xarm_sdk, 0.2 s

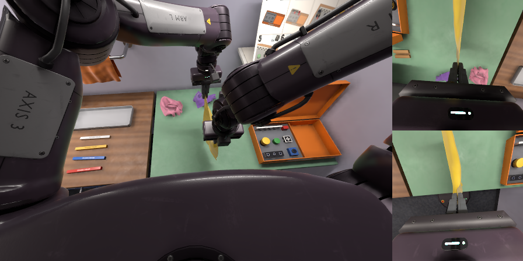R 303 -102 274, 10 0 -100, -3 -100 0, 2. L 520 -86 275, -10 0 -100, -7 100 0, 2. Base. Head -6 62. Camera 120 -8 709, 47 -5 -88, -10 -99 0
right.set_servo_cartesian([302.8, -101.9, 274.3, 179.9, -5.7, -1.5])
right.set_gripper_position(15)
left.set_servo_cartesian([519.9, -86.1, 275.1, 179.8, -5.5, -176.2])
left.set_gripper_position(14)
base.move(0.0, 0.0, 0.0)
head.move(-5.8, 61.8)

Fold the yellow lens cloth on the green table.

right.set_servo_cartesian([302.5, -102.1, 274.4, 179.9, -5.7, -1.5])
right.set_gripper_position(0)
left.set_servo_cartesian([519.9, -86.0, 275.3, 179.8, -5.5, -176.2])
left.set_gripper_position(0)
base.move(0.1, -0.2, 0.0)
